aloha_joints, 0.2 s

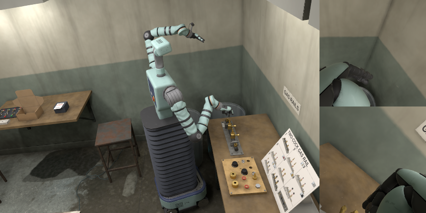R joints 11 25 -24 128 28 -118 94, 421 -223 140, 21 -4 -98, 88 -42 21, 0, tips 18 37 68, 15 37 104, 5 37 62. L joints 8 145 25 111 -82 65 -59, 426 238 597, 65 -54 -53, -41 -84 36, 81, tips 13 10 103, 18 -89 104, 3 -89 105. Torso joints 376. Base. Camera -292 -1665 1287, 12 84 -53, 96 -24 -16
[0.147, 2.528, 0.441, 1.942, -1.435, 1.134, -1.027, 1.00, 0.013, 0.010, 0.103, 0.018, -0.089, 0.104, 0.003, -0.089, 0.105, 0.196, 0.429, -0.414, 2.238, 0.483, -2.054, 1.648, 0.00, 0.018, 0.037, 0.068, 0.015, 0.037, 0.104, 0.005, 0.037, 0.062, 0.376, 0.000, 0.000, 0.000]

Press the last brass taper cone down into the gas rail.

[0.147, 2.528, 0.441, 1.942, -1.435, 1.134, -1.027, 1.00, 0.013, 0.010, 0.103, 0.018, -0.089, 0.104, 0.003, -0.089, 0.105, 0.190, 0.436, -0.422, 2.231, 0.471, -2.034, 1.650, 0.00, 0.018, 0.037, 0.068, 0.015, 0.039, 0.104, 0.005, 0.037, 0.063, 0.376, 0.000, 0.000, 0.000]
